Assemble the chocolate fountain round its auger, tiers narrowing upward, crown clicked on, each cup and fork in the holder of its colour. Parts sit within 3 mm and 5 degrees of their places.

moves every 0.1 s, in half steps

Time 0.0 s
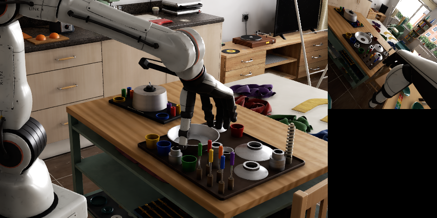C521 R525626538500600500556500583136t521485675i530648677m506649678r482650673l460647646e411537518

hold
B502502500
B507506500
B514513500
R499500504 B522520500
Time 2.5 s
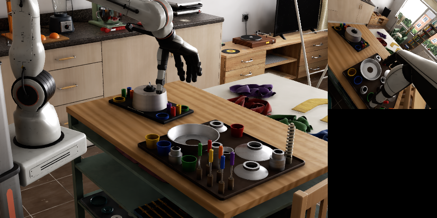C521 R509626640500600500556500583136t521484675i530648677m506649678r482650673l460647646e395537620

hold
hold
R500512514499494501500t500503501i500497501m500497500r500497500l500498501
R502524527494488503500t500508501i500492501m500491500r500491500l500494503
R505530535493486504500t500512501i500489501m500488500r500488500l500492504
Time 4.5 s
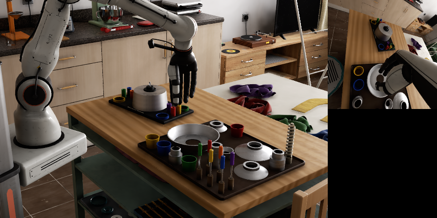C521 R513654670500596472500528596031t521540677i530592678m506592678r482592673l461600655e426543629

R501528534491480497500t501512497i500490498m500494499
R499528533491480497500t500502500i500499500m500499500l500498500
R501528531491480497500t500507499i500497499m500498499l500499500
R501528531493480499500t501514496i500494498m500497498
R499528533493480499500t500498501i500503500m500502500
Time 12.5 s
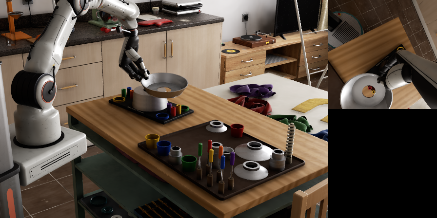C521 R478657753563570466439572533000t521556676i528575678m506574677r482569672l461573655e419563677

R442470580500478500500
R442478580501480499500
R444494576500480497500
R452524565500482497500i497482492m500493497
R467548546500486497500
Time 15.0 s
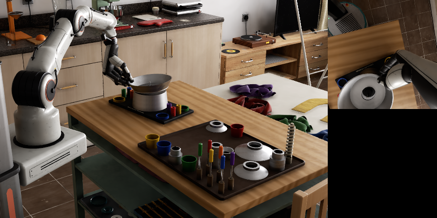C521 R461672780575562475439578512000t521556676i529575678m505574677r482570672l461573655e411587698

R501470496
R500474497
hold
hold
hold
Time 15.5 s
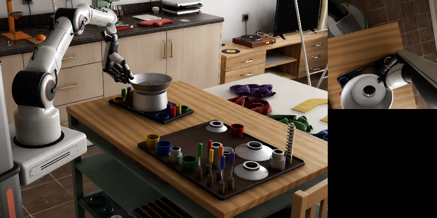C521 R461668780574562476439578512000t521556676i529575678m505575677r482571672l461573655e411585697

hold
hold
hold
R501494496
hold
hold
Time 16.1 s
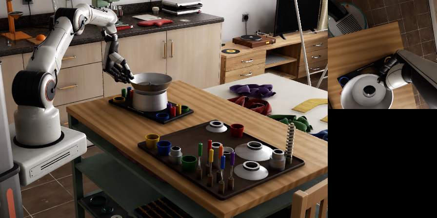C521 R461668780574562476439578512000t521556676i529575678m505575677r482571672l461573655e411585697

hold
R497488494503500497500
R494480492506500497500
R494480492
hold
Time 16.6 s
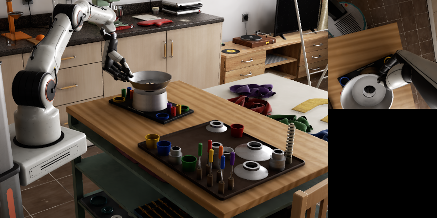C521 R460665779575563477439578514000t521556676i529575678m505575677r482571672l461573655e411581695

hold
hold
R503510497
R503524497
R501530496
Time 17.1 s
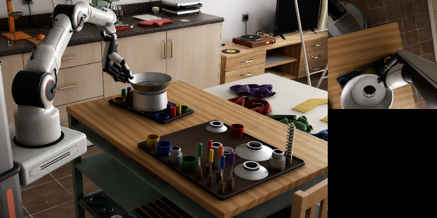C521 R461667779575563477439578514000t521556676i529575678m505575677r482571672l461573655e411582695

R500520497
R500508497
hold
hold
hold
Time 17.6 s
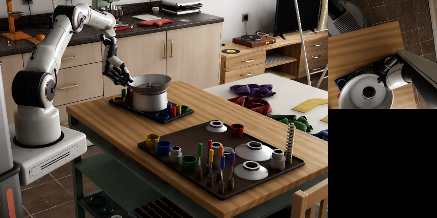C521 R460672779575562477439578514000t521556676i529575678m505574677r482571672l461573655e411583696

R500496497
hold
hold
hold
R500496497500500497500
hold
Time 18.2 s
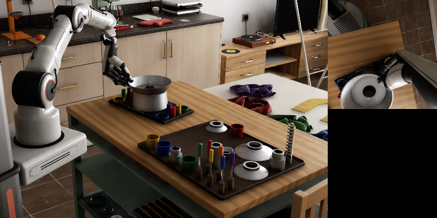C521 R460672779575562477439578514000t521556676i529575678m505575677r482571672l461573655e411583696

R500498497500500500500t502518494i500490497m500497499
Rt501500500i500499500m500499500r500499500
Rt500499500i500501500m500501500r500501500l500501500
Rt500499500i499502500m500502500r500502500l500502500
Rt500500499i500503500m500503500r500504500l500503500
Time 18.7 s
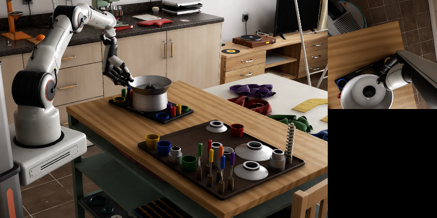C521 R460671779575562477439578514002t521552677i529576679m505576677r482571672l461574655e411583696

Rt500499499i500503500m500503500r500504500l500504500
Rt500493499i500510499m500509500r500510499l500511500
Rt500488500i500513500m500511500r501509499l500516500
Rt500492500i500509499r501511500
Rt500497500i501504500r500509501l500508500
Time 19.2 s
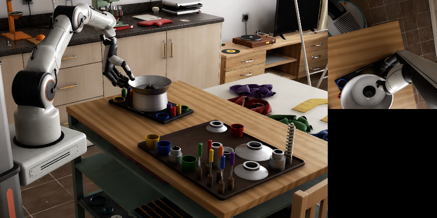C521 R460672779575562477439578514025t521542676i529589678m505588677r483585672l461591655e411583696

Rt500501500m500502500r500507501
hold
hold
hold
R490476499501500501500
R479452502
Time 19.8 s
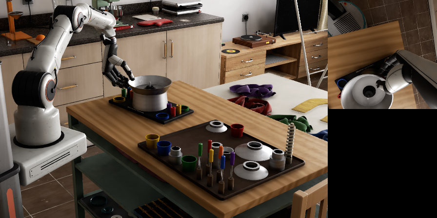C521 R460670779575562477439578514025t521544676i530589678m505589677r482590673l461593655e411582696

R479440502502500507500
R486448500503502511500
R496470499503502508500
hold
hold
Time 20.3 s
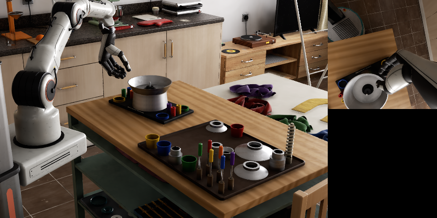C521 R456660780571567478435574516025t521544676i530589678m505589677r482590673l461593655e410579694

hold
hold
Rt500494501i500509502m500503501r500499499
Rt500476504i501524504m501519504r501484489l502494498
Rt500461503i503544502m502540504r502471465l508473482
Rt500450498i503544498m503546501r503468439l510464458
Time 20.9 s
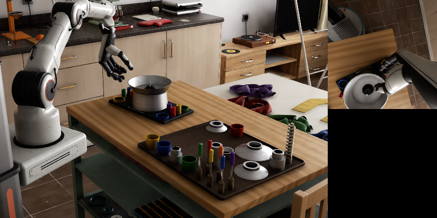C521 R456660780571567478435574516069t521521680i531615682m506609682r484572658l464582651e410580694

Rt501463495i502530496r502483440l507472444
Ri501517496m502523496r501496464l502490451
Rt500493498r500504486l501499476
Rr500502494
Rr500501495l500500497
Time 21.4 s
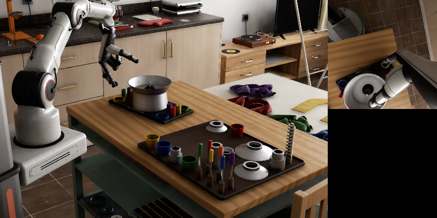C521 R456660780571567478435574516136t521485675i534649677m509649678r486557597l470555589e410580694

R501494496500502503500t500508502i500497501m500497500l500501495
R507468493502508504500t500513501i500492501m500492500l500501496
R519442485503514506500t500516501i500489501m500488500
R539430468503522508500t500511500i500489500m500488500
R560436449503528511500t500511500i500489500m500488500
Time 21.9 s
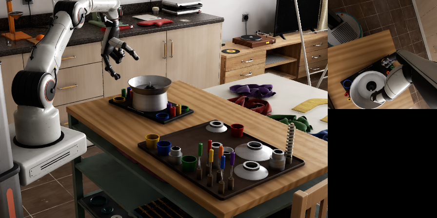C521 R460651777565570473434571524115t522501677i533637678m509637678r486557594l470555585e414578692

R576450435505532513500t500512500i500489500m500488500
R583466427506534511500t500513500i500489500m500488500
R583480427506534511500t500511500i500489500m500488500
R583488427509534511500t500510500i500489500m500488500
R586494427509534511500t500509500i500489500m500488500
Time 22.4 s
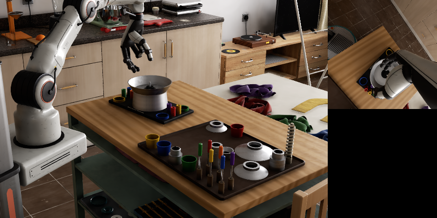C521 R478643760548578461436562545083t522517677i533621678m509620678r486557594l470555585e426569681

R585496426509534511500t500509500i500489500m500488500
R582500429510534510500t500508500i500488500m500488500
R579500429510534507500t500509500i500488500m500488500
R578500430510534507500t500509500i500488500m500494500
R576500432513534507500t500508500i500494500m500495500
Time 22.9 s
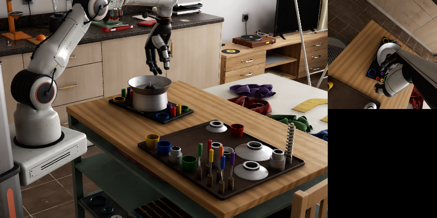C521 R499643741527586456450551570050t521530677i533602678m509601678r486557594l470555585e437566669

R576500432514534505500t500503500i500496500m500496500
R575500430513534504500t500501499i500497499m500498499
R572500433513532504500t500509498i500494499m500495499r500501497l500500497
R572500433513532504500t500501500i501500500m500499500r500501500l501500500
R573500432513534501500i500502501m500500501r500500501l500500501
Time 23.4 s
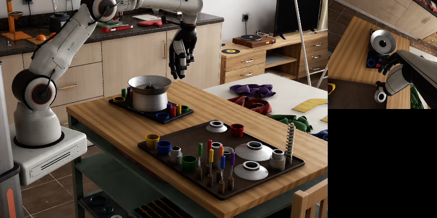C521 R521644721507593463475538589033t522540676i534594678m509595677r486557592l470556583e446564657

R572500431514534500500
R571500432514534500500i500501500m500501500
R569500433514534500500
R568502435514532497500
R568502432513532495500
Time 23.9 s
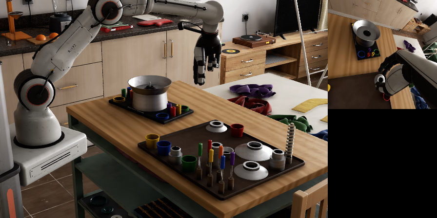C521 R540645703495597475506525597039t521537677i534597678m509597678r486557594l469555585e452564646

R568500432513534495500
R568500432513534495500
R568500432514534494500
R568502432513532493500
R568502432511532491500
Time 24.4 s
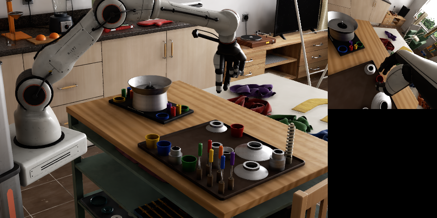C521 R559646685493599490537512592039t521537677i534597678m509597678r486557594l469555585e456565635

R569502431513534490500
R568502432513534490500
R571502429511534488500
R573502429510534487500
R572500428510534487500
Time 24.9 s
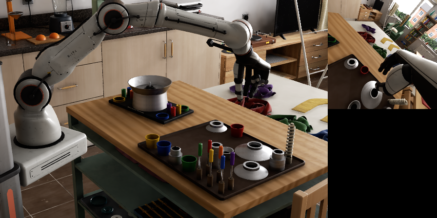C521 R579647666499600502565499576039t521537677i534597678m509597678r486557594l469555585e460567627

R573502426510534487500
R575502428507534487500
R575502428505534486500
R573502429505532486500
R575506428505530486500
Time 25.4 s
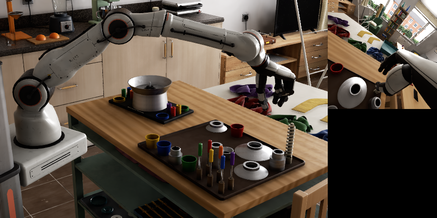C521 R601648646510599508585487551039t521537677i534597678m509597678r486557594l469555585e466574620

R573510432504528484500
R554522449501522487500
R530528471501516490500
R513522490500510494500
hold
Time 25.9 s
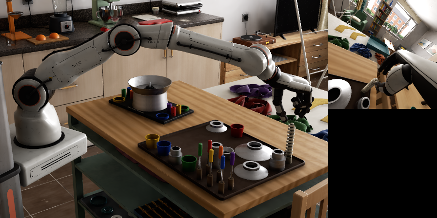C521 R614654634519598509591479534039t521537677i534597678m509597678r486557594l469555585e470581617

hold
hold
hold
R497498500
R496498502
R494498503
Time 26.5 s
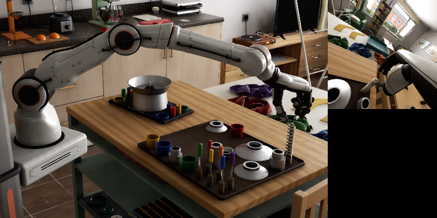C521 R614654634520598508591478534039t521537677i534597678m509597678r486557594l469555585e470581617

R496498504
hold
hold
hold
R497510497
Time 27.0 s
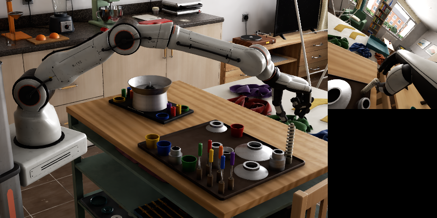C521 R614654635520598508591478534039t521537677i534597678m509597678r486557594l469555585e470581617

R498526496499500499500
R498542496
R497546500
R497538500
R497524500
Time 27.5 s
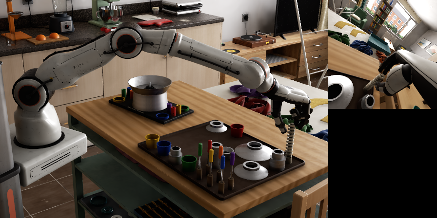C521 R614665634520598508591478534039t521537677i534597678m509597678r486557594l469555585e472584617

R496510499
hold
hold
hold
Rt500503500i500497500m500498500
R497496500t500505500i500495500m500495500
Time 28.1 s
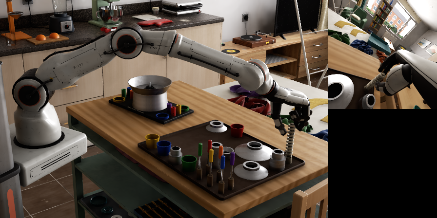C521 R614666634521598507591478534036t522538677i534595678m509596678r486557594l469555585e472584617

Ri500495500
Rt500504500i500494500m500495500
Rt500504500i500495500m500495500
Rt500504500i500494500m500495500
Rt500504500i500494500m500495500
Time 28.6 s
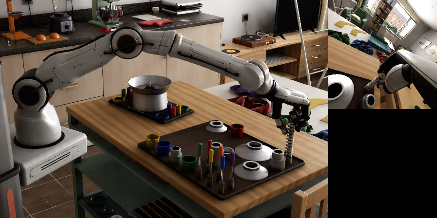C521 R614666634521598507591478534022t522544677i534587678m509588678r486557594l469555585e472584617

Rt500501500i500494500m500495500
Ri499498500m500499500
Rt500507498i499497499m500499499r500500498l501500498
Rt501514497i499495498m500497498r500500496l501500496
R497494500t501517495i499492497m500494497r500500496
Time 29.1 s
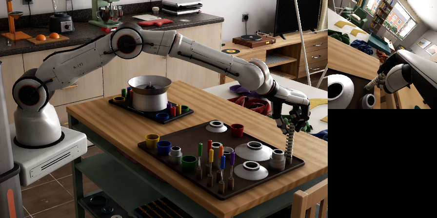C521 R614666634521598507591478534019t521546677i534585679m509586678r486557591l470556582e472584617

R499476499t502515496r500500496l501501496
R496452502t502515496i498491497m500492497r500500496l501501496
R482430516r500500496
R464426535r500501496l501501497
R443444556m499493498r500501496l500501497
